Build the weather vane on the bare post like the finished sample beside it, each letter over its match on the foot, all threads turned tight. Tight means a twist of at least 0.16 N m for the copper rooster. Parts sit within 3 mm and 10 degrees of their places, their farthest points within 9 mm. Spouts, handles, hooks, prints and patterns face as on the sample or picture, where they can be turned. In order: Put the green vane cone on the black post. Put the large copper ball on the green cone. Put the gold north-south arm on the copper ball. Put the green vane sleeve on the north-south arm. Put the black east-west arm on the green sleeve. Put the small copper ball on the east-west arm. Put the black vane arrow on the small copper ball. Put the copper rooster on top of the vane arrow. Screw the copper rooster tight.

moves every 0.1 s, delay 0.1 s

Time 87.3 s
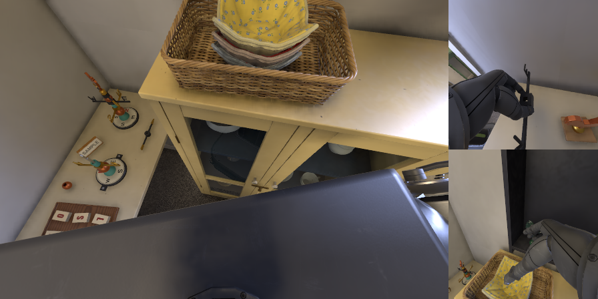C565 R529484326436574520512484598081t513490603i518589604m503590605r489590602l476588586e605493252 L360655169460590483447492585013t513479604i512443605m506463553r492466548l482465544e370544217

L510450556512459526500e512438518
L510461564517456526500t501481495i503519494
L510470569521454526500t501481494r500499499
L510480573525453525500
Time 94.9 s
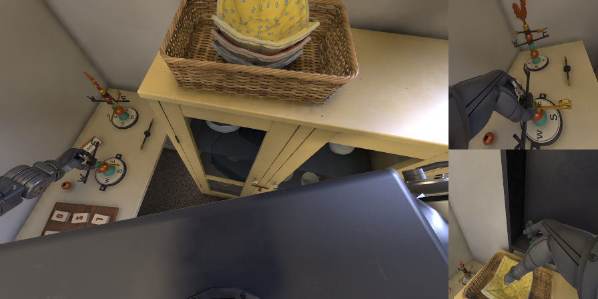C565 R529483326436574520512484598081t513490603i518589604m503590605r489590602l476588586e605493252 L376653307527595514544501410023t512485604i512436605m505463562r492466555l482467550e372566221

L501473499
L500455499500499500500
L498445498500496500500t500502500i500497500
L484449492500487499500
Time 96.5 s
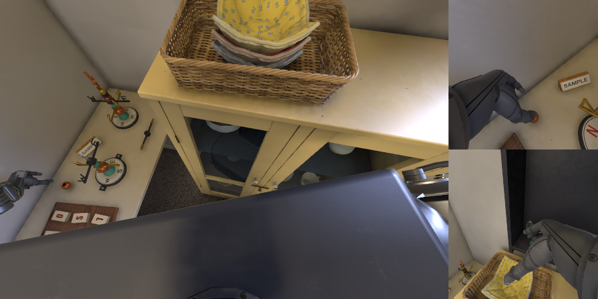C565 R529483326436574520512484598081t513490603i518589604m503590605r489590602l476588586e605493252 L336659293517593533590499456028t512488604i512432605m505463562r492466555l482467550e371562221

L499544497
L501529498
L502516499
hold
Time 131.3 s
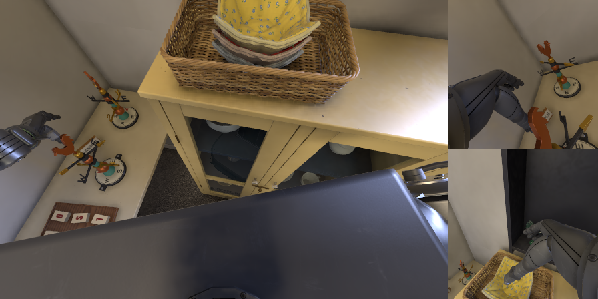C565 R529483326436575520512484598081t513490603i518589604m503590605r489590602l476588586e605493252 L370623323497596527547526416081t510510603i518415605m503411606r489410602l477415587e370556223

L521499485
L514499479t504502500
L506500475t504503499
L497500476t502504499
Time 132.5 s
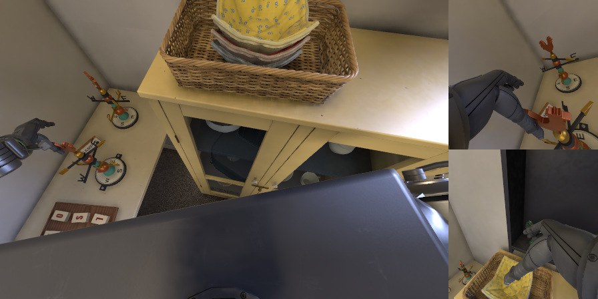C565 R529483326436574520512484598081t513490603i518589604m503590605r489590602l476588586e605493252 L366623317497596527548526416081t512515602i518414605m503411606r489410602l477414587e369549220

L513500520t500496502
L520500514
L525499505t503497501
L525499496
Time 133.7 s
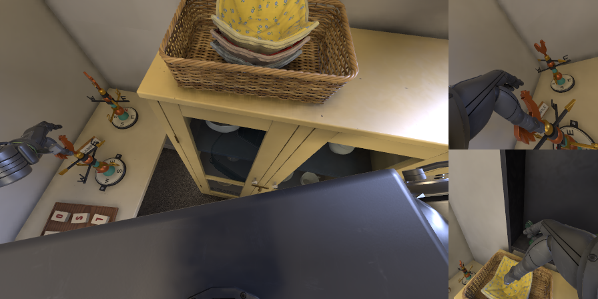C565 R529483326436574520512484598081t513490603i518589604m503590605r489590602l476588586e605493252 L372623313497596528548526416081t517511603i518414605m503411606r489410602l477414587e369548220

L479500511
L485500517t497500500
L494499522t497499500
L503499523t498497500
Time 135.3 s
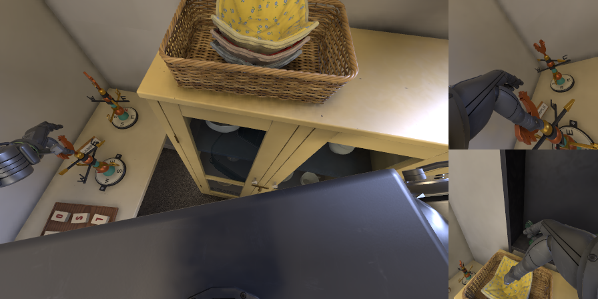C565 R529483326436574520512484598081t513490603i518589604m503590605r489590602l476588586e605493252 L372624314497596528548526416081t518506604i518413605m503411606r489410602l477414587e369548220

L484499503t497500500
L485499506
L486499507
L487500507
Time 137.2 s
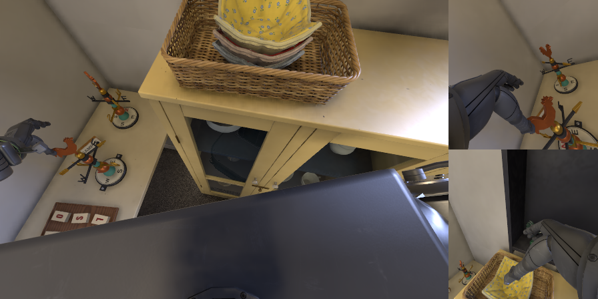C565 R529483326436575520512484598081t513490603i518589604m503590605r489590602l476588586e605493251 L372613311496596528548526416079t501504603i518412605m503411606r489410602l477414587e371534219

L543467518t511506501
L539478518
L528486513t506503500
L516492507t503502500
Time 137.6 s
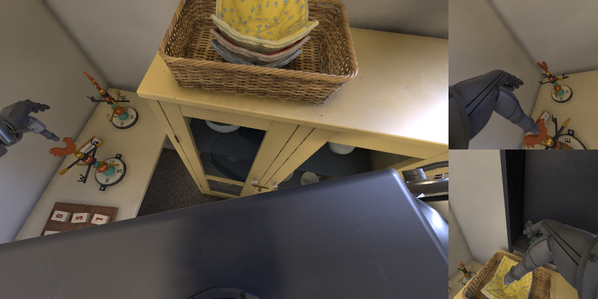C565 R529483326436574520512484598081t513490603i518589604m503590605r489590602l476588586e604493252 L383600316496596527548526416081t510508603i518412605m503411606r489410602l477414587e371531221

Lt502502500
L504498499t501501500
hold
hold
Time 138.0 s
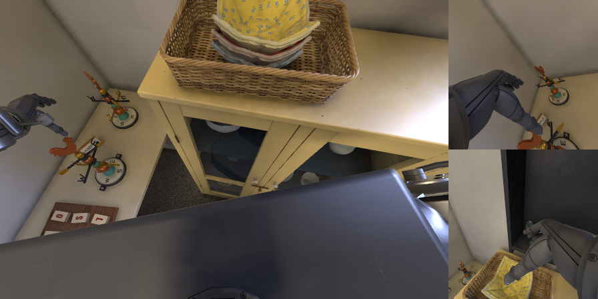C565 R529483326436574520512484598081t513490603i518589604m503590605r489590602l476588586e605493252 L388599318497596527548526416081t513511603i518412605m503411606r489410602l477414587e370535222

hold
hold
hold
hold
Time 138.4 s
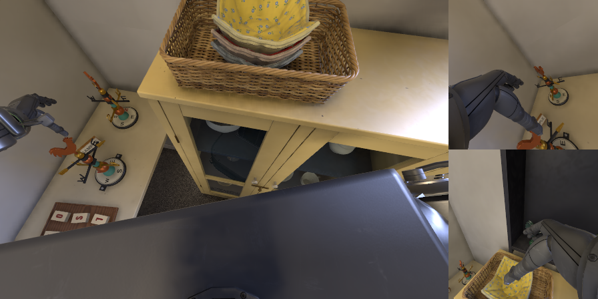C565 R529483326436574520512484598081t513490603i518589604m503590605r489590602l476588586e605493252 L388599318497596527547526416081t513511603i518412605m503411606r489410602l477414587e370535222

hold
hold
hold
hold
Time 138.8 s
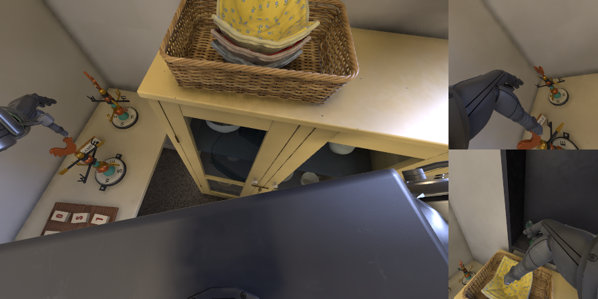C565 R529483326436574520512484598081t513490603i518589604m503590605r489590602l476588586e605493252 L388599318497596528547526416081t513511603i518412605m503411606r489410602l477414587e370535222

hold
hold
hold
hold
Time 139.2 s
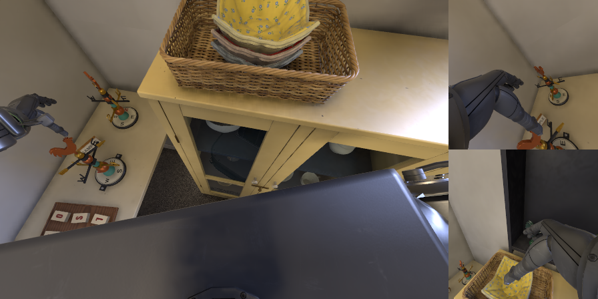C565 R529483326436574520512484598081t513490603i518589604m503590605r489590602l476588586e605493252 L388599318497596528547526416081t513511603i518412605m503411606r489410602l477414587e370535222

done
